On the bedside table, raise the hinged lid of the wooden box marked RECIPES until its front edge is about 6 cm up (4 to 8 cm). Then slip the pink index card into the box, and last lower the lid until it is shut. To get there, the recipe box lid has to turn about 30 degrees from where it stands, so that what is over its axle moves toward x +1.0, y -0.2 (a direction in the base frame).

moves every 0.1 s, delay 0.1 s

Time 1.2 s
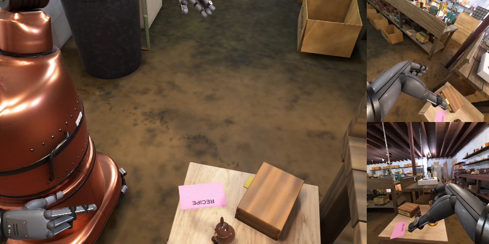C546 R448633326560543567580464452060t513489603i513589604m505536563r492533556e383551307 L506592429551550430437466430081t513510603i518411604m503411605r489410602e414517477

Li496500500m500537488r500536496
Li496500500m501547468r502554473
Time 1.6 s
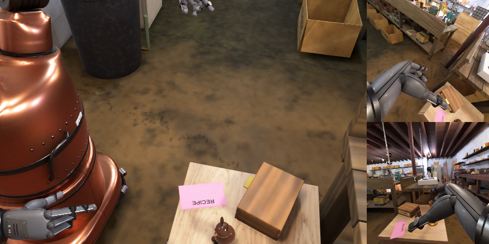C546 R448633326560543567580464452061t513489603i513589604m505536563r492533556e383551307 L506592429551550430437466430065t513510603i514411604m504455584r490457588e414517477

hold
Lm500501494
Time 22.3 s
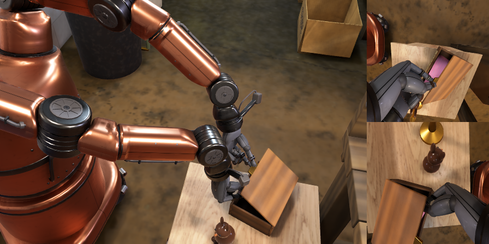C546 R535687364577560523449579466000t513532604i514542605m505538553r491536547e440614356 L541671376562546437537412471000t513467604i514455605m505462553r491465547e462582416

R500500500499499500500
hold
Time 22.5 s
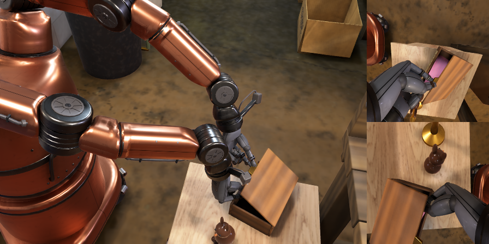C546 R535687364576560523449578463000t513532604i514542605m505538553r491536547e441614357 L541671376562546437537412471000t513467604i514455605m505462553r491465547e462582416

hold
Rt501507498
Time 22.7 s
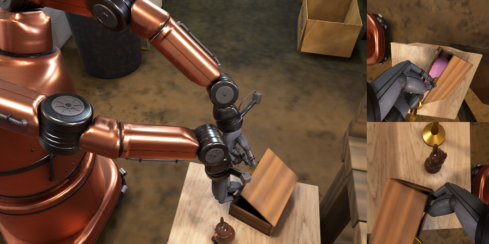C546 R535687364576561524450578462000t513532604i514542605m505538553r491536547e441614358 L541671376562546437537412471000t513467604i514455605m505462553r491465547e462582416

Rt500502499i500499500
Rt500499500i500501500
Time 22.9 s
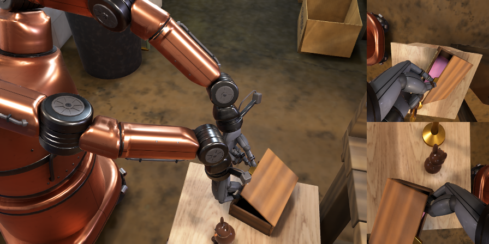C546 R535687364576561524450578462000t513532604i514542605m505538553r491536547e441614358 L541671376562546437537412471000t513467604i514455605m505462553r491465547e462582416

Rt500497500i499503501
Rt500495500i499505501
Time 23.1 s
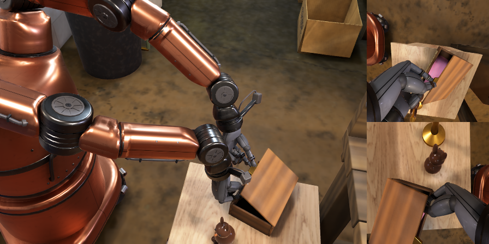C546 R535687364576561524450578463000t513530605i514543605m505538553r491536547e441614357 L541671376562546437537412471000t513467604i514455605m505462553r491465547e462582416

Rt500493500i499510500m500499504r500499504
Rt500498500i499508500m500500505
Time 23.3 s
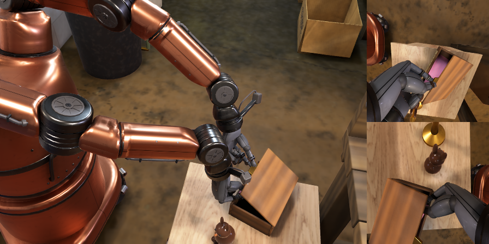C546 R535687364576561524450578463002t513528605i513546606m505538553r491536547e441614357 L541671376562546437537412471000t513467604i514455605m505462553r491465547e462582416

Ri500505499m500500505r500499505
Rm500501503r500499504
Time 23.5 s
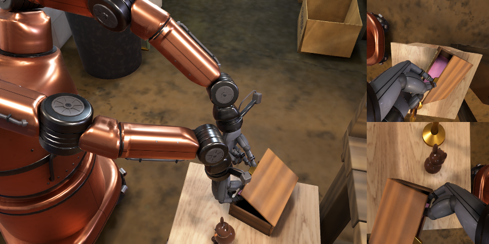C546 R535687364576561524450578463006t513525605i513551606m505538557r492535551e441614357 L541671376562546437537412471000t513467604i514455605m505462553r491465547e462582416

Rm500500502r500499504
Rm500500502
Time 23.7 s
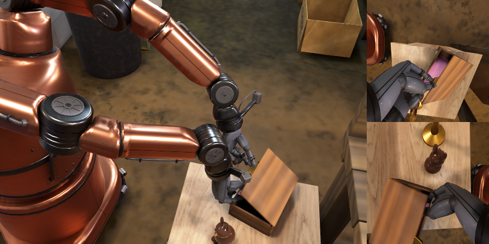C546 R535687364576561524450578463005t513526605i513551605m505538559r492534553e441614357 L541671376562546437537412471000t513467604i514455605m505462553r491465547e462582416

Ri499502500
R499499500
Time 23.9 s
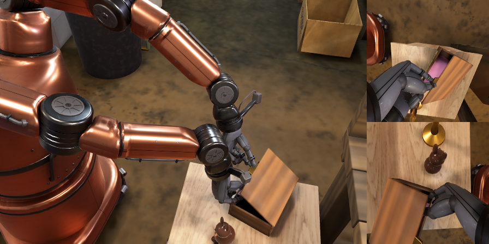C546 R535687364576561524450578463005t513526605i513551605m505538560r492534555e441614357 L541671376562546437537412471000t513467604i514455605m505462553r491465547e462582416

R494497499m500500501
R487494497
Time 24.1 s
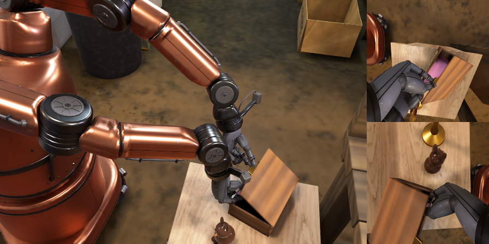C546 R534687364576561524450578463006t513526605i513552605m505538560r492534555e441614357 L541671376562546436537412471000t513467604i514455605m505462553r491465547e462582416

R481488498
R477481502m500499501
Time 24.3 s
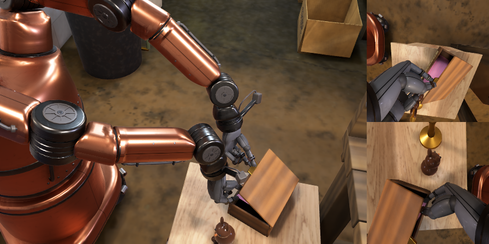C546 R531686363576561524449578463006t513526605i513552605m505538561r492534555e439612350 L541671376562546437537412471000t513467604i514455605m505462553r491465547e462582416

R475475506i500499500
R476473509e490479473
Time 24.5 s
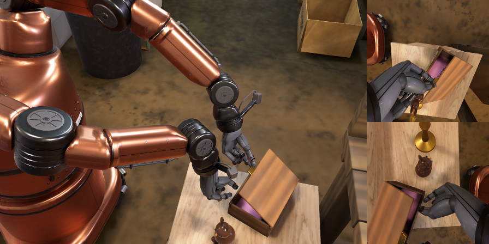C546 R526681364576561523449578463006t513526605i513553605m505537562r492534555e437608341 L541671376562546436537412471000t513467604i514455605m505462553r491465547e462582416

R481478508
R487484506m500500501
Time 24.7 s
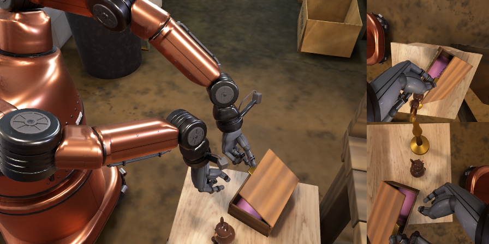C546 R521675365576561523449578463005t513526605i513552605m505537562r492534555e435603335 L541671376562546436537412471000t513467604i514455605m505462553r491465547e462582416

R494491503500500500500
R498497502
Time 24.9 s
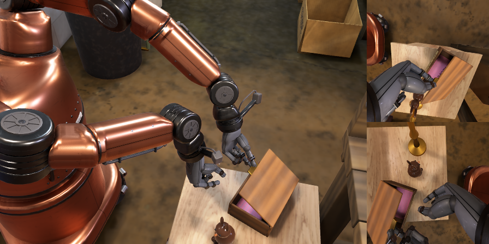C546 R518673366576561523449578463005t513526605i513552605m505537562r492534555e433600332 L541671376562546436537412471000t513467604i514455605m505462553r491465547e462582416

hold
hold
L498502501500500499500
